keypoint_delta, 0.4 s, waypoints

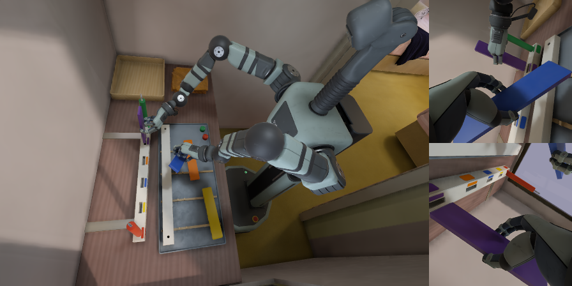R -176 769 523, -92 37 -9, 9 0 -100, 39, tips 13 12 104, 20 64 105, 6 64 105, -9 36 47. L 4 770 389, -41 91 -7, 82 34 -47, 39, tips 13 -12 105, 20 -64 105, 5 -64 105, -9 -36 47. Base. Camera 1727, 16 84 51, 98 -19 0

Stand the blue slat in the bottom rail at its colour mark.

R500500500501500486498500515t502528493i499485497m499486496r500500500 L476500483424458469470470480t502472493i499514497m499514496r500500500 B500500500
